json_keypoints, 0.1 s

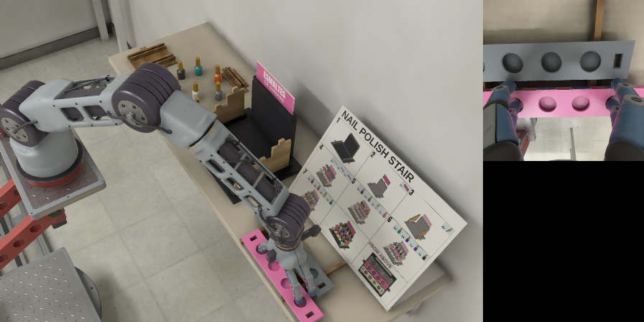R 631 -591 30, 7 1 -100, -2 -100 -1, 126, tips 19 -81 143, 18 80 143, -18 80 143, -18 -81 143. Base. Camera 186 -1072 1215, 35 54 -77, 84 -54 1
{"arm": {"points": [622.7, -591.7, 149.7, 632.0, -517.9, 30.5, 629.7, -664.0, 29.5], "thumb": [18.6, -80.7, 142.7], "index": [18.4, 80.4, 142.6], "middle": [-18.4, 80.4, 143.0], "ring": [-18.4, -80.6, 142.6]}, "base": [0.0, 0.0, 0.000]}

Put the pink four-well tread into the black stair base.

{"arm": {"points": [621.8, -591.1, 142.7, 631.2, -517.4, 23.5, 628.9, -663.5, 22.5], "thumb": [18.6, -80.2, 143.3], "index": [18.4, 79.8, 143.3], "middle": [-18.4, 80.8, 142.7], "ring": [-18.4, -80.3, 143.1]}, "base": [0.0, 0.2, 0.000]}
